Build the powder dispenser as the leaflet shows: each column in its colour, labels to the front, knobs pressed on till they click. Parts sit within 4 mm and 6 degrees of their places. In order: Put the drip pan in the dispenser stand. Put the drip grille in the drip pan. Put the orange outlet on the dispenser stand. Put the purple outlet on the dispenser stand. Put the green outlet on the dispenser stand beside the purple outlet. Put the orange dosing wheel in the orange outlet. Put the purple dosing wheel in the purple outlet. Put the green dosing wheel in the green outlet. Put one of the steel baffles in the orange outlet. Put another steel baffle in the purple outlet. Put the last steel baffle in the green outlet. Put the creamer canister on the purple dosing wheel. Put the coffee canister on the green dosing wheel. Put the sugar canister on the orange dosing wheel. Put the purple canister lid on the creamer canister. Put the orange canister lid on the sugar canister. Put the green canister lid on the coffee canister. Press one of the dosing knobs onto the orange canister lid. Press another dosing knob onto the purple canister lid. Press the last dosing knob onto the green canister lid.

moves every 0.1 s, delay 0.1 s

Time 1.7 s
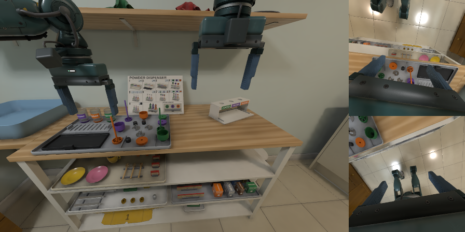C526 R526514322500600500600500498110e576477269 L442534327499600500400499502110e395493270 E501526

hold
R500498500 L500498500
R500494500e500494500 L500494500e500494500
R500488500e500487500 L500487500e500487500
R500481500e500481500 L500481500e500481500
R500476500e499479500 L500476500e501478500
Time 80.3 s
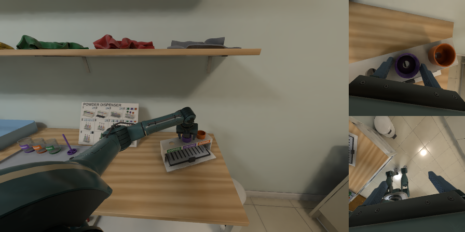C526 R604514271500600500583500444110e603487201 L518606392506591541599500485072e446564339 E534527

L487484492500497500500
L475488492500493500500
L463489491500490500506
L455493490500488500500
L451497489499487500500
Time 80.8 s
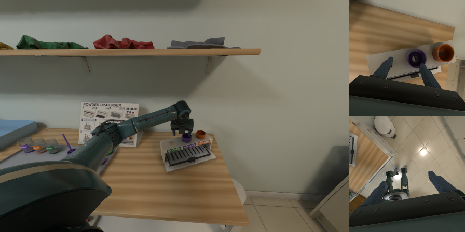C526 R604514271500600500583500444110e603487201 L508597388503591542600500494072e437561338 E534527

L449504487499486501500
L448508486500485501500
L447509484500485500500
L446509483499485500500
L446510481499485500500
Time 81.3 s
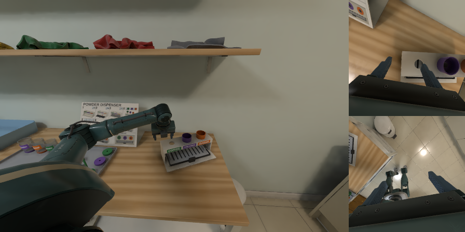C526 R604514271500600500583500444110e603487201 L481599381492591542598500519078e416558330 E534527

L447510480500485500500
L448510479500485500500
L448510478499485500500
L448510477499485501500
L449509476500485501500
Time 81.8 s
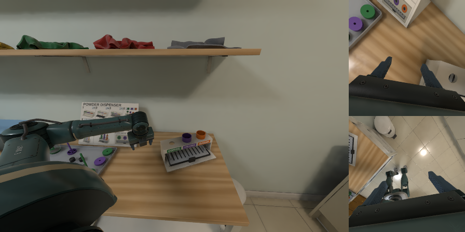C526 R604514271500600500583500444110e603487201 L453604370482591538589499545078e396547316 E534527

L450509475500485500500
L450510474500485500500e482469466
L451510472499485500500e485472466
L452510471499485500500
L452510470500485500500
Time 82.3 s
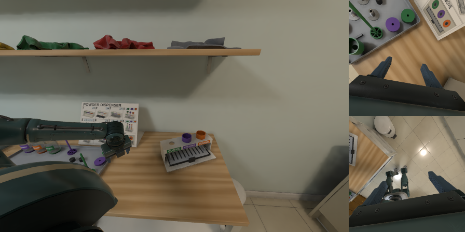C526 R604515271500600500583500445110e603487201 L427609356472591531574500567078e386531298 E534527

L453510469500485500500
L454509468500486500500
L455509468500486500500e499481471
L458508469499486500500e500485474
L464507473499488500500e500488479
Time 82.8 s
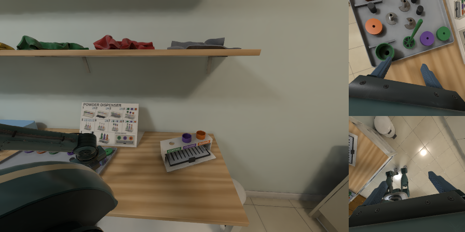C526 R604515271500600500583500444110e603487201 L403614340465591523554499584078e384517282 E534527

L473506479500491501500
L482504485500494501500
L491502492500497500500
hold
hold
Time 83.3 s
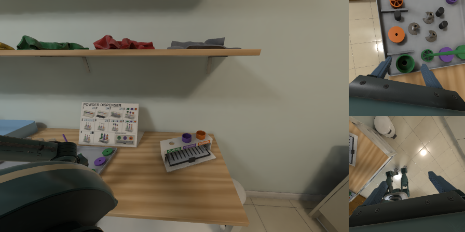C526 R604515271500600500583500444110e603487201 L390617330462591517541500591078e384513275 E534527

hold
hold
L500515500
L499528500
L499531500
L499523500
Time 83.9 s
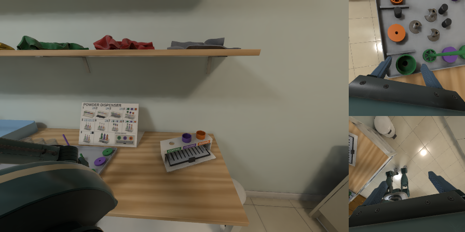C526 R604515271500600500583500444110e603487201 L390622330462591517541500591078e383516279 E534527

L500513500
hold
hold
L500500500499499500476
hold
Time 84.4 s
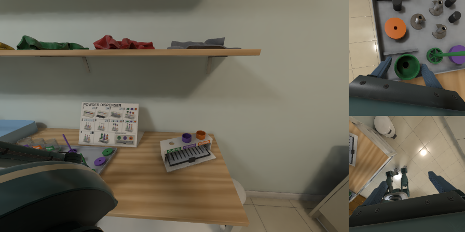C526 R604515271500600500583500444110e603487201 L390629330462591518541500591078e383520283 E534527

L500500500500500500500
hold
hold
hold
L500499500
L500494500500500500496
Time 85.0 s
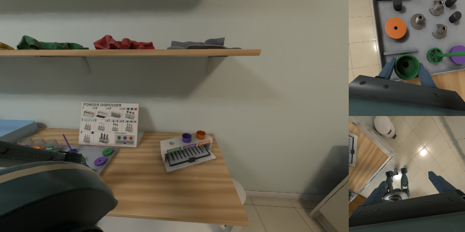C526 R604515271500600500583500444110e603487201 L390629330462591517541500591058e383520283 E534527

L500489500e499496490
L500482499
L500479500
L500483500
L500491500
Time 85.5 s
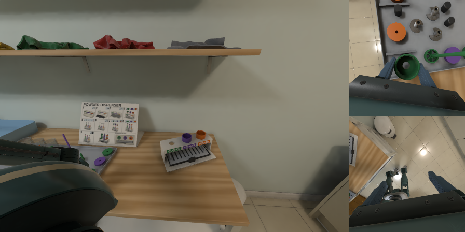C526 R604514271500600500583500444110e603487201 L390622330462591517541500591058e383516278 E534527

hold
L500499500
hold
hold
L513497507500504500500
L526493515500509500500
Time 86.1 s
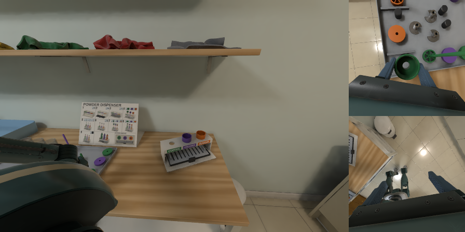C526 R604515271500600500583500444110e603487201 L390619330462591517541500591058e384515277 E534527

L539490521500512500500
L544489524500514500500e499514518
L548488525500515500500e499519521
L548487526500516500500
L548487526500516500500
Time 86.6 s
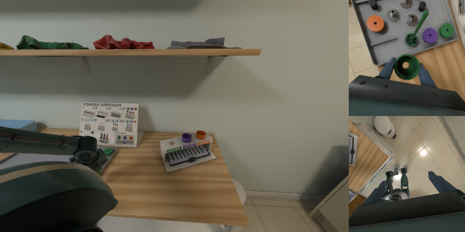C526 R604514271500600500583500444110e603487201 L409614340466591524559500581058e384520285 E534527

L548488526500515500500
L548488526500515500500
L548488526500516500500
L548487526501516500500
L548487526501515500500
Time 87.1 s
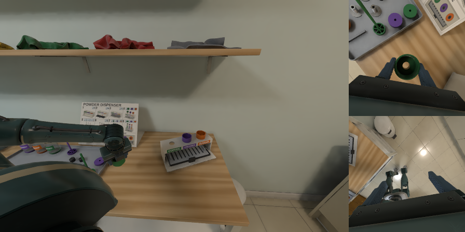C526 R604514271500600500583500444110e603487201 L434608354474591533579501561058e387532301 E534527

L548488525500515500500
L549488525500516499500
L549487525501516499500
L548487525501515500500
L545490524500514500500e533519528
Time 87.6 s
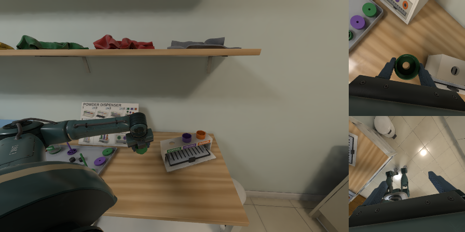C526 R604514271500600500583500444110e603487201 L459601367485591539593500537058e398549317 E534527

L543492523500514500500
L542495522501514500500
L543500521501514500500
L541505521501513500500
L536508519500511499500
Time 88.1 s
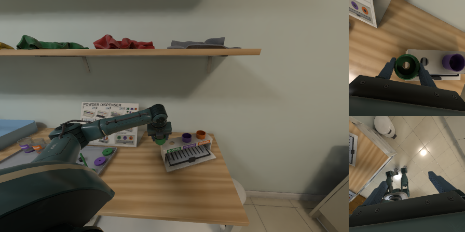C526 R604514271500600500583500444110e603487201 L482598379494591542599501512058e415558330 E534527

L528508514500509499500
L519506510501506500500
L510503505501503500500
hold
hold
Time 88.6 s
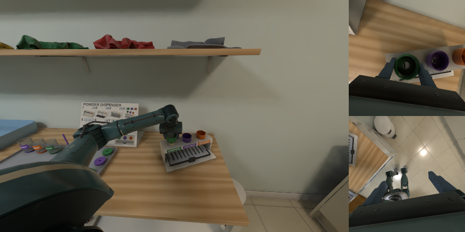C526 R604514271500600500583500444110e603487201 L495601386500591542600501498058e426561335 E534527

hold
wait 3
L500502500
L500504500
L500505500
L500506500
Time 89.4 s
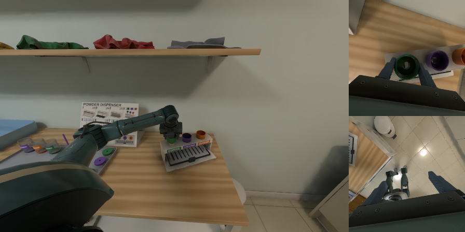C526 R604514271500600500583500444110e603487201 L495602386501591542600500498058e426562334 E534527

L500506500
L500506500
L500506500
L500506500
L500506500
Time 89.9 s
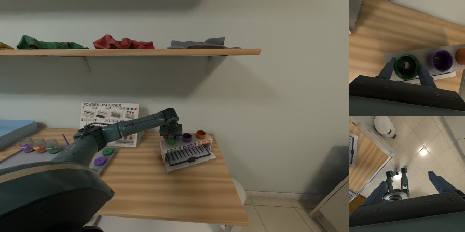C526 R604514271500600500583500444110e603487201 L495605386501591542600500498058e426563334 E534527

L500506500
L500506500
L500506500
L500505500
L500505500
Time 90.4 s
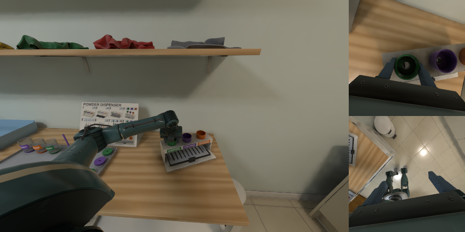C526 R604514271500600500583500444110e603487201 L495608386501591542600500498058e426563334 E534527

hold
hold
L500503500
L500501500499500500515
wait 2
L500499500
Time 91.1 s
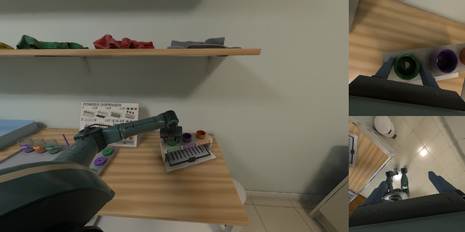C526 R604514271500600500583500444110e603487201 L495608386501591542600500498071e426563334 E534527

L500497499
L500488494
L499478490
L495477489500499500500
L488483490500497500500
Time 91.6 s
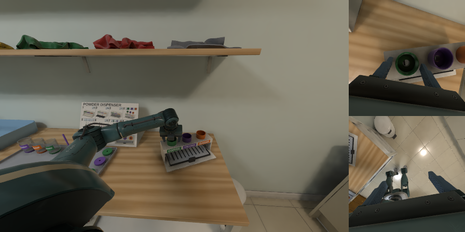C526 R604514271500600500583500444110e603487201 L495604384501591542600500498073e425562334 E534527

L475488490500493500500
L463489489500490500462
L453492488500487500500
L448496486499486500500
L446498485500485500500
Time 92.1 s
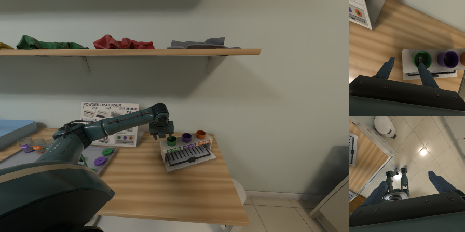C526 R604514271500600500583500444110e603487201 L481597378495591542599500512060e413557329 E534527

L445498485500485500500
L444498485499485500500
L444497485499485500500
L444497484500484500500
L444498484500484500500
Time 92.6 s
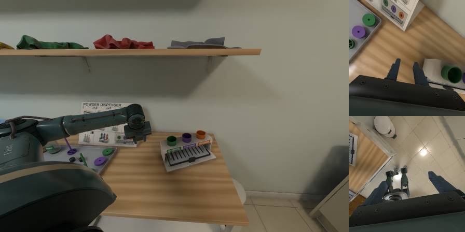C526 R604514271500600500583500444110e603487201 L452595370485591539593500538035e394544313 E534527

L444498484500485500500
L444498484499485501500e484474462
L444498484499485500500
L444498484500485500500
L444497484500484500500
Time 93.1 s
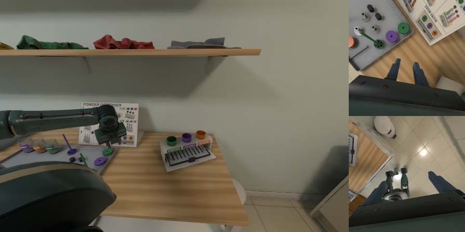C526 R604514271500600500583500444110e603487201 L423594362474591533579500562035e384528292 E534527

L444497484500484500500
L445498484500485500500
L445499484500485501500e498490472
L445499484500485500500e499494475
L444500483500485500500e500494479
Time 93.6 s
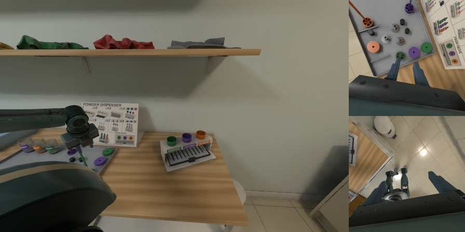C526 R604514271500600500583500444110e603487201 L393593353466591525558500581035e382519275 E534527

L444500483500485500500e500496482
L445500483500485500500
L446501484500484500500
L445500483499484501500
L445501483499485500500
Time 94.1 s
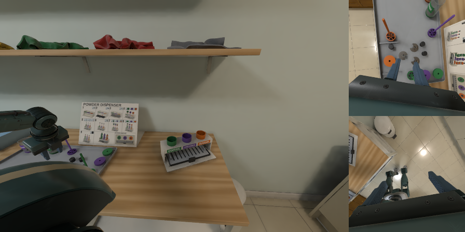C526 R604514271500600500583500444110e603487201 L364593345461591515534499594035e382517266 E534527

L446501484500485500500
L450500485500486501500
L456500487500488501500
L467501490500491500500
L477500493500493500500
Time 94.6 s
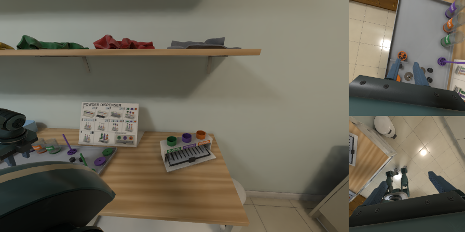C526 R604514271500600500583500444110e603487201 L338593336458591503509500600035e381519266 E534527

L488500496
hold
hold
hold
hold
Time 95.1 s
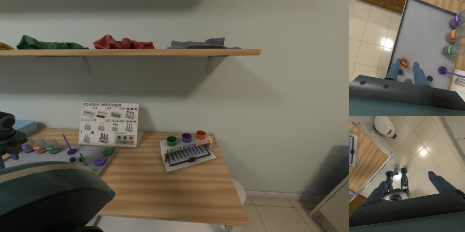C526 R604514271500600500583500444110e603487201 L331593334458591501502500600035e381520267 E534527

L501510499
L501521498
L501527499
L500526499
L500522500
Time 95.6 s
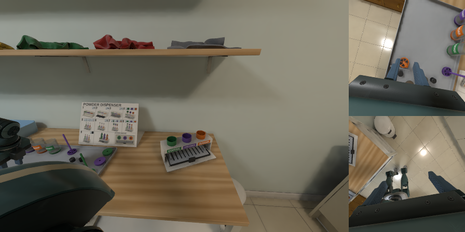C526 R604514271500600500583500444110e603487201 L332602334458591501503500600035e380522268 E534527

L500516500
L500508500
hold
hold
L500500500500500500472
hold
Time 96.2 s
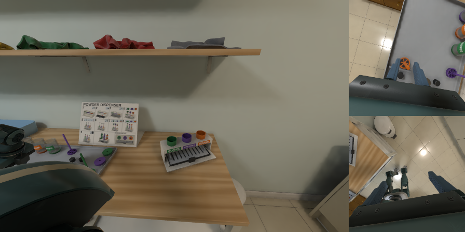C526 R604514271500600500583500444110e603487201 L332607334458591501503500600035e380524270 E534527

hold
hold
hold
hold
L500499500
L500495500500500500497
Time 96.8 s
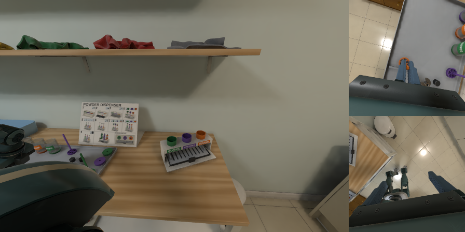C526 R604514271500600500583500444110e603487201 L332607334458591501503500600007e380524270 E534527

L500489500e500499494
L500482500
L500479500
L500483500
L500491500
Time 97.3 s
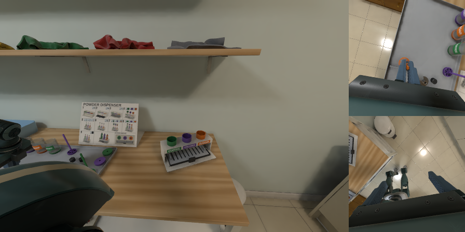C526 R604514271500600500583500444110e603487201 L332601334458591501502500600007e380523268 E534527

L500497500
hold
hold
L511497511500504500500
L523495523500508500500
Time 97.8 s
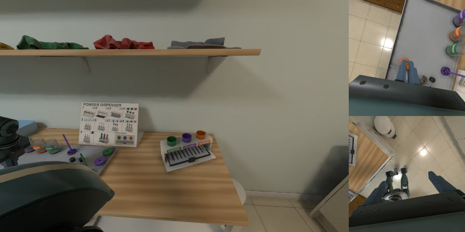C526 R604514271500600500583500444110e603487201 L332598334458591501503500600007e380522268 E534527

L535493533500511500500
L540492537500512500500
L544491538500513500500
L545491538500513500500
L545491537501514500500e501507518
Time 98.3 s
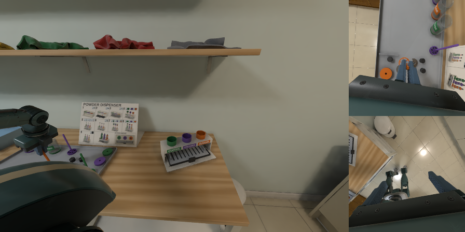C526 R604514271500600500583500444110e603487201 L351594352459591510524500597007e381521274 E534527

L546491536500514500500
L547491534500513500500
L548491533500513500500
L549491532500514500500
L549491530500514500500
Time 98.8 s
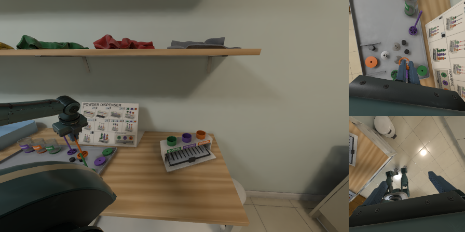C526 R604514271500600500583500444110e603487201 L376590370463591519546500589007e382525285 E534527

L550492529501513500500
L551492528501513500500
L552491527500513500500
L552491525500514500500
L553491523500514500500
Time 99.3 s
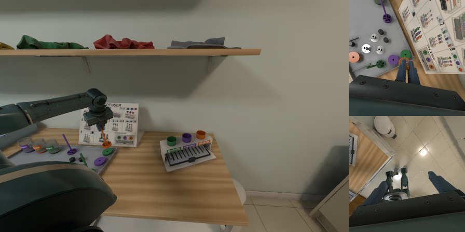C526 R604514271500600500583500444110e603487201 L403585385468591528566500575007e386533300 E534527

L553491522500513500500
L554492520500513500500
L555492519500513500500
L556491517500514500500e529518531
L556491516501514500500e531514528
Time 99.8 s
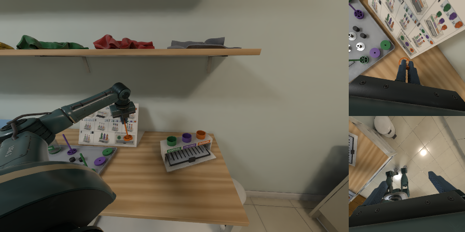C526 R604514271500600500583500444110e603487201 L431581396476591534582500557007e398546317 E534527

L556490514501513500500
L557492512500513500500
L558491511500513500500
L558492510500514500500
L557491508500514499500
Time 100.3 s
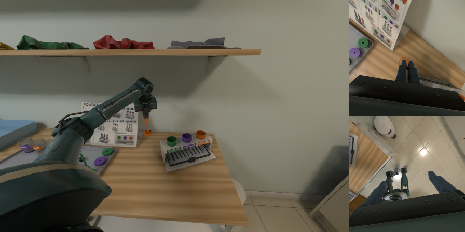C526 R604515271500600500583500444110e603487201 L461576402485591539594501535007e416553331 E534527

L557491506501513499500
L558491504501513500500
L559492503500513500500
L558491501500514500500
L558492500501514500500
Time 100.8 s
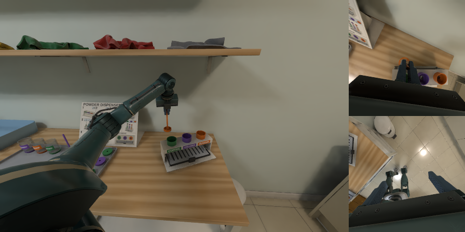C526 R604515271500600500583500444110e603487201 L491572405495591541599500512007e437553340 E534527

L558494498501513500500
L558498497500513500500
L558500496500513500500
L557501495500513499500
L553504493500512499500
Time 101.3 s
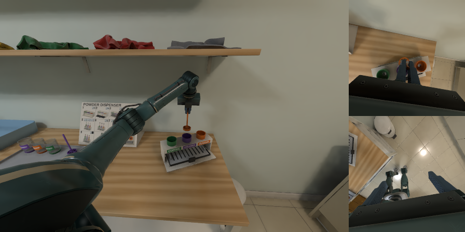C526 R604515271500600500583500444110e603487201 L522570404505591542599500487007e459549342 E534527

L545507493501511500500
L534508495501508500500
L524506497500506499500
L512504498
hold
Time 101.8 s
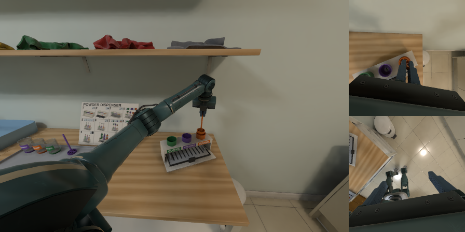C526 R604515271500600500583500444110e603487201 L541573401512591540596500472007e474548340 E534527

L500500500
hold
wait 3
L500501501
L499503501
L499505502499500501500
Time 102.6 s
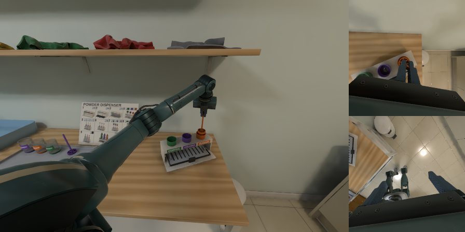C526 R604515271500600500583500444110e603487201 L541573401512591540596500472007e475548340 E534527

L500506501
L501506500
L500506500
L499506500
L500506500
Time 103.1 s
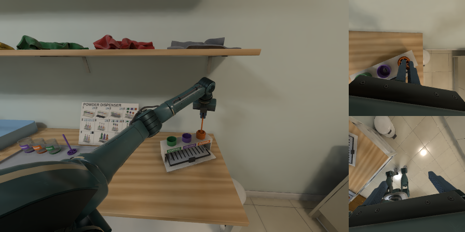C526 R604515271500600500583500444110e603487201 L541576402511591540596500472007e475549340 E534527

L500506500
L500506500
L500506500
L500506500
L500506500
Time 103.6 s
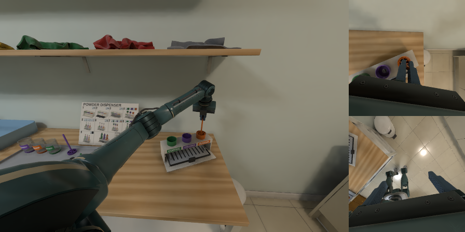C526 R604515271500600500583500444110e603487201 L541580402511591540596500472007e475551340 E534527

L500506500
L500506500
L500505500
hold
hold
